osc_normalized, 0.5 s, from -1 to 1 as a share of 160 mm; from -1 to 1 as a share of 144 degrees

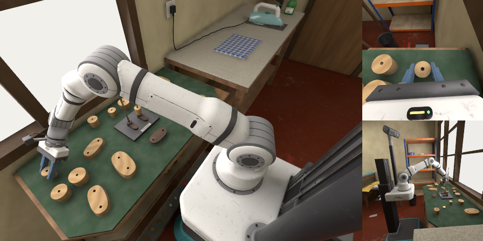R 655 387 812, -7 70 -71, 100 9 0, 39. Base. Camera 48 319 1443, 40 -53 -75, -81 -58 -2

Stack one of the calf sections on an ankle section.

[0.070, -0.387, 0.535, 0.001, 0.002, -0.004, 0.43, 0.000, 0.000, 0.000]
